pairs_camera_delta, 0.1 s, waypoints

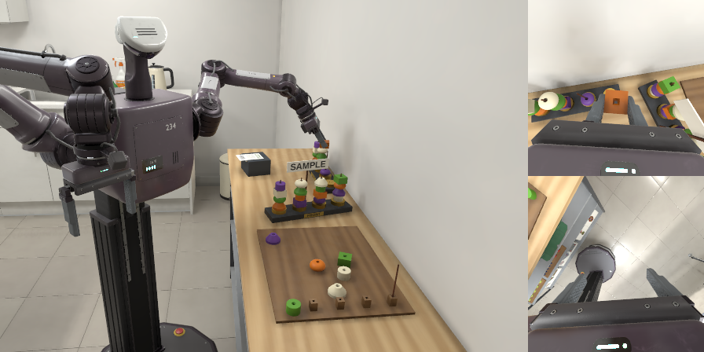R -314 81 775, -3 92 39, -62 28 -73, 110. L 246 -135 1614, 54 81 24, -15 37 -92, 37. Base. Camera 702, 3 -92 -38

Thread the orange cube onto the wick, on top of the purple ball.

R: position x=+0 y=+0 z=+0 rotation rx=+0.0 ry=+0.0 rz=-0.1 | L: position x=-9 y=-6 z=+51 rotation rx=+0.7 ry=-8.0 rz=-3.5 grip=-10 | base forward=+0 left=+0 turn_left=+0.0
